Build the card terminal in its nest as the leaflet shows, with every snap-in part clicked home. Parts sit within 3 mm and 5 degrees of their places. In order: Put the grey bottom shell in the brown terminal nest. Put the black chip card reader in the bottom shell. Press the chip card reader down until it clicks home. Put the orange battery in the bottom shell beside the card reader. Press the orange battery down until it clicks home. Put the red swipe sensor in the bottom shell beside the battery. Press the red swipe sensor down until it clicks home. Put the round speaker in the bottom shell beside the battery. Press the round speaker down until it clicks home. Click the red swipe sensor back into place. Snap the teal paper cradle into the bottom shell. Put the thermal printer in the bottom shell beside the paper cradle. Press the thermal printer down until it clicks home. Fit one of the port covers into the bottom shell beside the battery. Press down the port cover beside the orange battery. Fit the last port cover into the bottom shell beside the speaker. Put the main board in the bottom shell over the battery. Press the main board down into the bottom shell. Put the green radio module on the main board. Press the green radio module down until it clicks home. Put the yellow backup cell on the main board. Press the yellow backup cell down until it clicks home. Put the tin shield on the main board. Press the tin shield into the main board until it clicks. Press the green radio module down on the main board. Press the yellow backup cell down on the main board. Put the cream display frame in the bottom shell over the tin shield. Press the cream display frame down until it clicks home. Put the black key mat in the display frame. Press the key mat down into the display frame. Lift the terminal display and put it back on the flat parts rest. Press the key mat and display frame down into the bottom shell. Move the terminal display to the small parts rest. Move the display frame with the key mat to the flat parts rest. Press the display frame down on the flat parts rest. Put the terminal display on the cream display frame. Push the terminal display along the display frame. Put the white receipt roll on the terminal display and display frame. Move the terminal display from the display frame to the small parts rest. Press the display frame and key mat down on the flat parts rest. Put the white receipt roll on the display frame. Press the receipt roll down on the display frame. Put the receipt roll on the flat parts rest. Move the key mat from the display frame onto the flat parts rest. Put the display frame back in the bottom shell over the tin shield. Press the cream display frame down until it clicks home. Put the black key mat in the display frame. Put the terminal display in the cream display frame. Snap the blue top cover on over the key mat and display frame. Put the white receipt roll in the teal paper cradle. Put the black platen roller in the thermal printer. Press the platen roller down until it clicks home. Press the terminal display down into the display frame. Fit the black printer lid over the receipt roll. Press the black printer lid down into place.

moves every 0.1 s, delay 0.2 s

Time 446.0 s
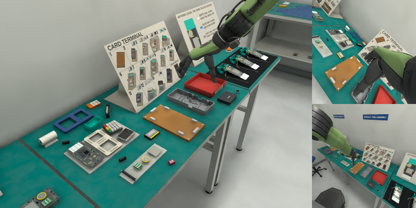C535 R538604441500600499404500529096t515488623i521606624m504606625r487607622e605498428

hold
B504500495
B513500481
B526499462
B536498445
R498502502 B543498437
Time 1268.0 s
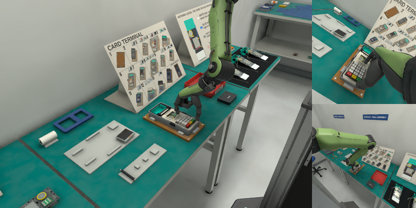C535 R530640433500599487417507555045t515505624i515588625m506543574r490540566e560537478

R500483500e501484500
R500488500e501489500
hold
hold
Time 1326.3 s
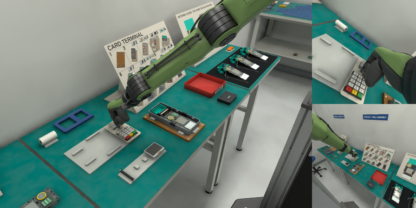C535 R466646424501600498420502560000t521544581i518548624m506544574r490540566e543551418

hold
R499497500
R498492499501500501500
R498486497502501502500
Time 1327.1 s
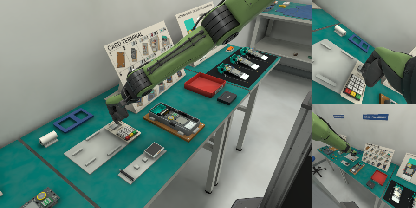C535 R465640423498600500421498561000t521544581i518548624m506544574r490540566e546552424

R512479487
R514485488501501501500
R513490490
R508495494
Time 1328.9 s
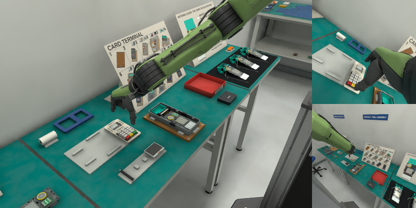C535 R471629416495600503422494562062t515495624i515599626m506544574r490540566e553552437

Rt500510501i500495500
Rt500512501i500489500
Rt500512500
Rt500511500i500495499
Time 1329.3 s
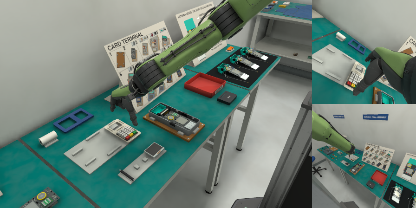C535 R471629416495600503422494562065t515491624i515599626m506544574r490540566e553552437

Rt500511500i500493499
Rt500509500i500493500r500500499
Rt500501500i500501500r501500500
Rt500502500i500498500r500500501
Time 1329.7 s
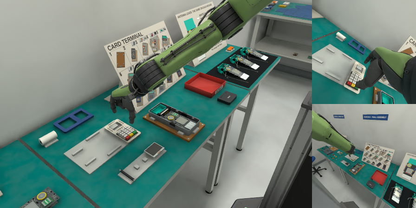C535 R471629416495600503422494562043t515507624i515587626m506544574r490540566e553552437

Rt500514499i501484499m500500498r500500499
Rt500501500i500497500m500500501r499500500
Rm500500501
Rr500500501
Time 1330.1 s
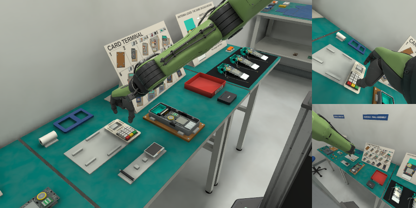C535 R471629416495600503422494562032t515514624i515579626m506544574r490540566e553552437

hold
R500501500
R500507500e500507500
R500515500e500516500
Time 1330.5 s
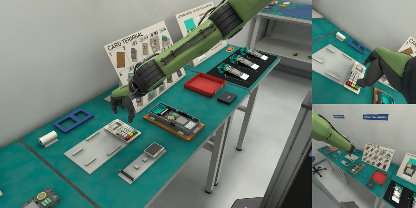C535 R471629417495600503422494562036t515512624i515582626m506544574r490540566e553552437

R500523499e500522499
R500527499e500524498
R500529499e500525497
R500526499e500524499
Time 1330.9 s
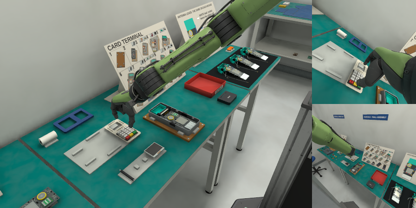C535 R471636417495600503422494562036t515511624i515582626m506544574r490540566e553558436

R500519499e500522502
R501511500
hold
hold
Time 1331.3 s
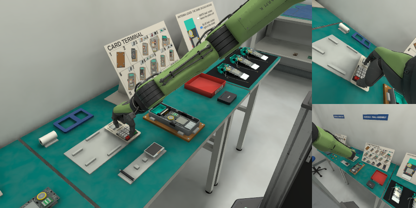C535 R471646416495600503422494562036t515511624i515582626m506544574r490540566e553568436

hold
hold
hold
hold
R500501500e500503502
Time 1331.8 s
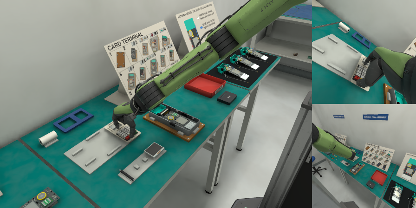C535 R471646417496600503422495562036t515511624i515582626m506544574r490540566e553569436

R500502499
R500503500
R500503500e500504500
R500504500
R500504500e500505501
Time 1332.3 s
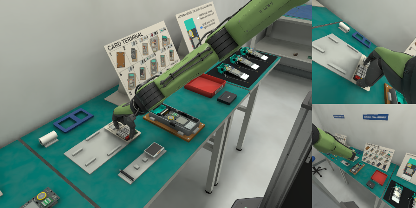C535 R471647416495600503422494562036t515511624i515582626m506544574r490540566e553570436

R500503500
R500503500
R500500500
hold
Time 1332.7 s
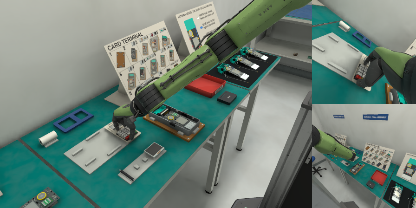C535 R471648416495600503422494562037t515511624i515583626m506544574r490540566e553572437

Rt499500500
hold
hold
hold
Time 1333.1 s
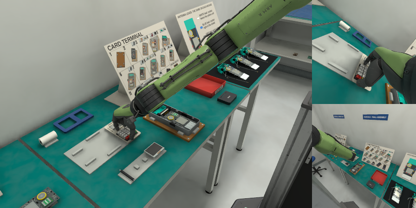C535 R471648416495600503422494562037t515511624i515583626m506544574r490540566e553572436

R500501500
R500502500
Rt500501500
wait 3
R500503501t501501500i500499499e500504501
R500504500
